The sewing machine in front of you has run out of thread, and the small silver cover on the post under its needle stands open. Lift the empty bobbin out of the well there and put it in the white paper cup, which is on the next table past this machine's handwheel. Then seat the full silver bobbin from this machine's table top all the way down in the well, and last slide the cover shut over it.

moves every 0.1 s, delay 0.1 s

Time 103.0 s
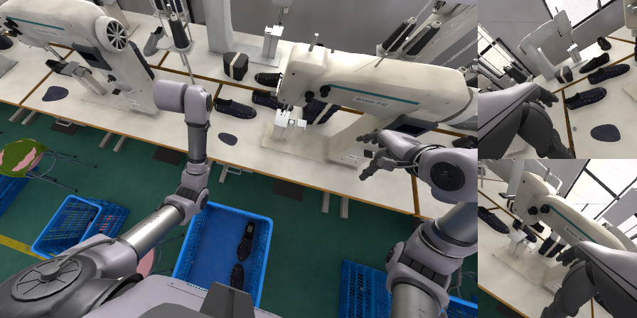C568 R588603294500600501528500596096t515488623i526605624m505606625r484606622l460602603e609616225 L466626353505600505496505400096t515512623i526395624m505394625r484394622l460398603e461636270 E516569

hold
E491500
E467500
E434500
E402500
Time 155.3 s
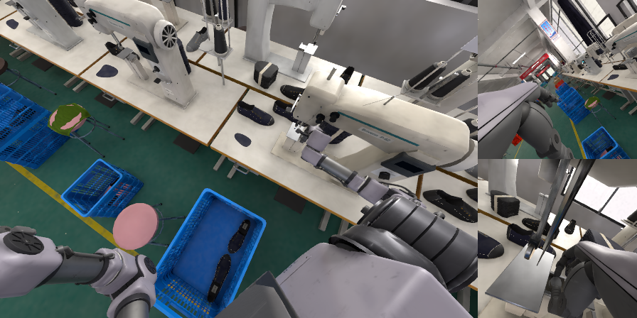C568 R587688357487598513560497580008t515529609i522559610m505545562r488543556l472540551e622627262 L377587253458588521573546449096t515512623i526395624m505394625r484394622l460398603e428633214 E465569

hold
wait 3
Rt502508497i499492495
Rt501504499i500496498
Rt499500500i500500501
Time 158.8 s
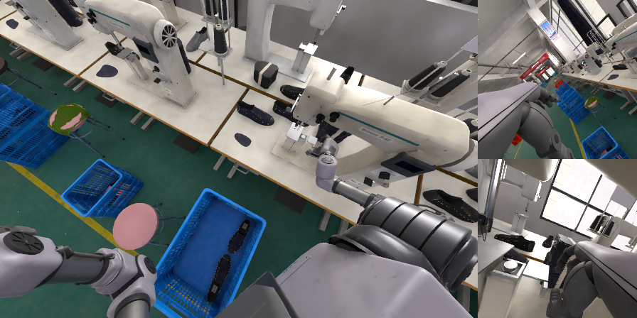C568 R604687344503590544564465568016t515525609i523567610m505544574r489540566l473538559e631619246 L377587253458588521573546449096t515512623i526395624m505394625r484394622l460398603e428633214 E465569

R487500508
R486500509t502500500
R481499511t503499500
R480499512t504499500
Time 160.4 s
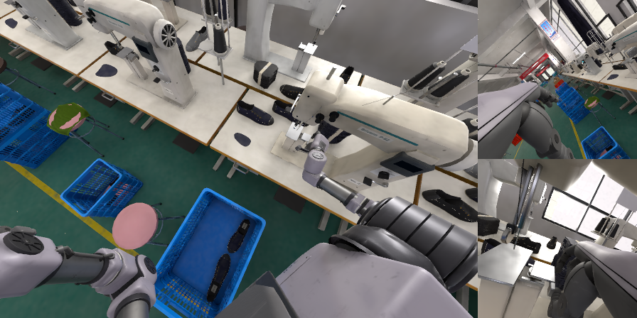C568 R594687349503590543564465568015t514526608i523568610m505544574r489540566l473538559e620631246 L377588253459589521573546449096t515512623i526395624m505394625r484394622l460398603e428633214 E465569

R492499506
hold
Rt509497501
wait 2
R493499505
R492499505
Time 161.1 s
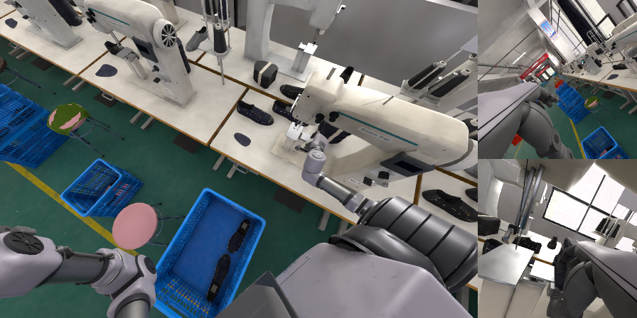C568 R594687350503590543564465569015t515526608i523567610m505544574r489540566l473538559e620631246 L377588253459589521573546449096t515512623i526395624m505394625r484394622l460398603e428633214 E465569

R491499505t509497501
R491499505
R491498506
R491498506
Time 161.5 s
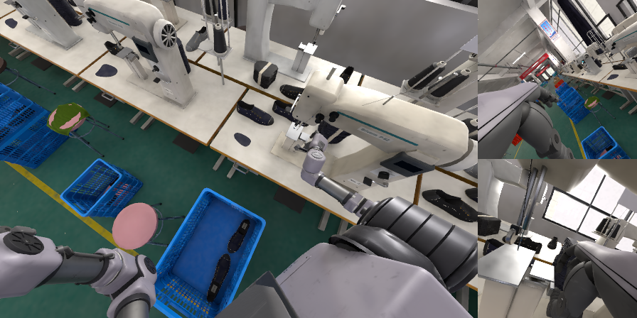C568 R593687350503590543564465569015t515526608i523567610m505544574r489540566l473538559e619632246 L377588253459589521573546449096t515512623i526395624m505394625r484394622l460398603e428633214 E465569

R491499505
R492499505
hold
R492498505
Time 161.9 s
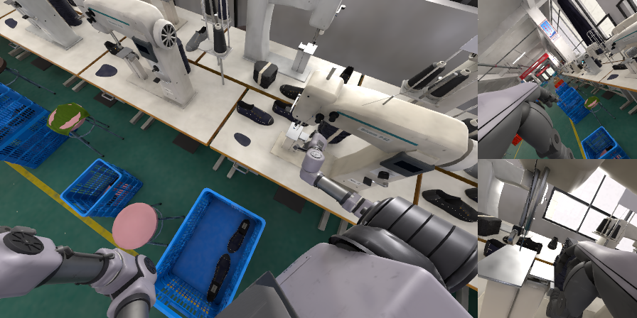C568 R592687350503590543564465569015t515526608i523567610m505544574r489540566l473538559e618633247 L377588253459589521573546449096t515512623i526395624m505394625r484394622l460398603e428632214 E465569

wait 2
R498498502t509493501i500504500
R503498497t509488503i501507500
R504497489t509483502i501510500
R502495479t506480505i501510505
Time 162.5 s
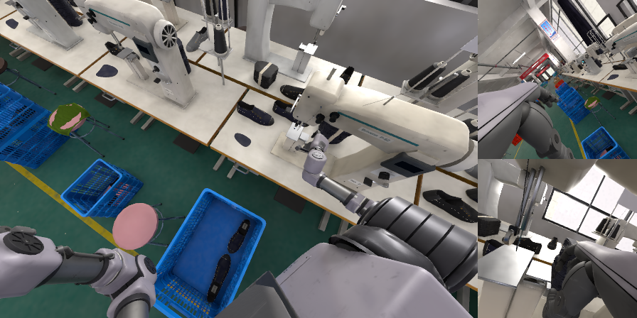C568 R594687349503590544564465568023t520520610i523573610m505544574r489540566l473538559e620631246 L377587253459589521573546449096t515512623i526395624m505394625r484394622l460398603e428633214 E465569

R496491468t503482505i501509508
R491487461t493498504
R487483458t491504503
R485481458t492507501
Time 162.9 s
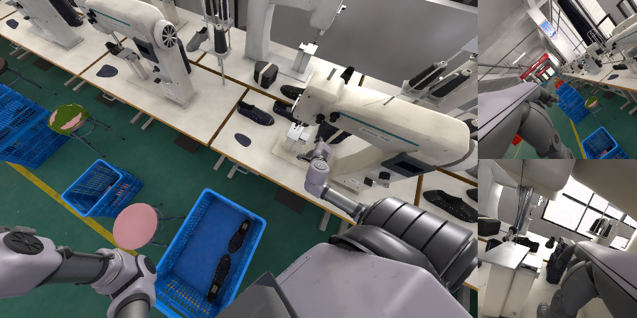C568 R592682335503590544564465568045t521504616i524583618m505544574r489540566l473538559e624627237 L377587253458588521573546449096t515512623i526395624m505394625r484394622l460398603e428633214 E465569

R485480462
R486481465
R490486474
R494491484
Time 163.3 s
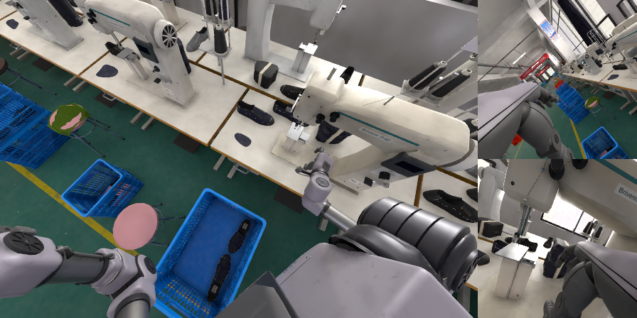C568 R585674318503590544564465568040t515509616i524583618m505544574r489540566l473538559e620626220 L377587253458588521573546449096t515512623i526395624m505394625r484394622l460398603e428633214 E465569

R497496494
R499499498
hold
hold
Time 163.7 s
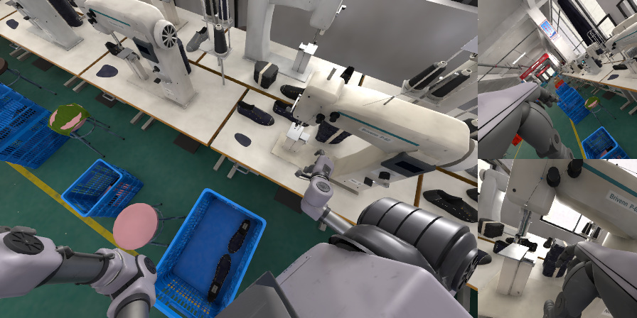C568 R584672316503590544564465568040t515509616i524583618m505544574r489540566l473538559e618626215 L377587253458588521573546449096t515512623i526395624m505394625r484394622l460398603e428633214 E465569

hold
hold
hold
hold
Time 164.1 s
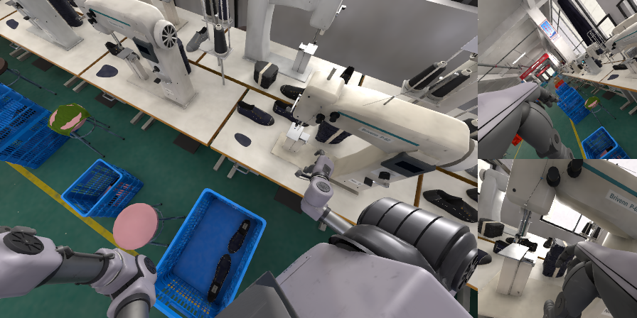C568 R584672316503590544564465568040t515509616i524583618m505544574r489540566l473538559e618626215 L377587253458588521573546449096t515512623i526395624m505394625r484394622l460398603e428633214 E465569

hold
hold
hold
hold
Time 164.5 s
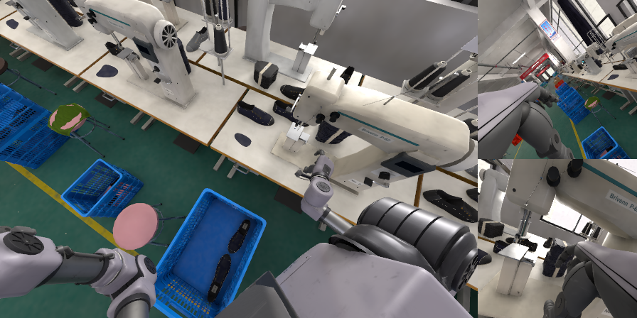C568 R584672316503590544564465568040t515509616i524583618m505544574r489540566l473538559e618626215 L377587253458588521573546449096t515512623i526395624m505394625r484394622l460398603e428633214 E465569

done
